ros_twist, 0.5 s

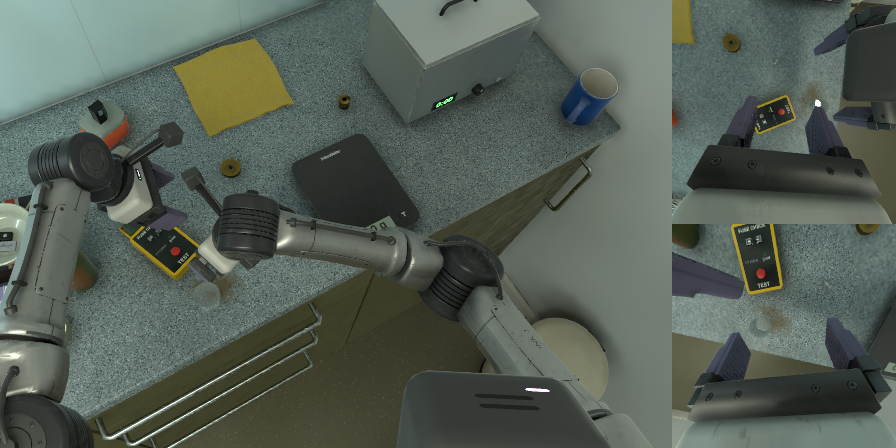R 606 -20 1041, 35 13 -93, 37 -93 0, 94. L 693 26 1088, -8 -50 -86, -99 15 1, 61. Base. Camera 259 57 1870, 32 -27 -91, -51 -86 8

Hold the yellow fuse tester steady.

right_twist: {linear: {x: 0.074, y: 0.088, z: -0.135}, angular: {x: 0.00, y: 0.00, z: 0.00}}
right_gripper: {position: 0.094}
left_twist: {linear: {x: 0.077, y: 0.034, z: -0.109}, angular: {x: -0.37, y: -0.06, z: 1.00}}
left_gripper: {position: 0.058}
cmd_vel: {linear: {x: 0.000, y: 0.000}, angular: {z: 0.000}}
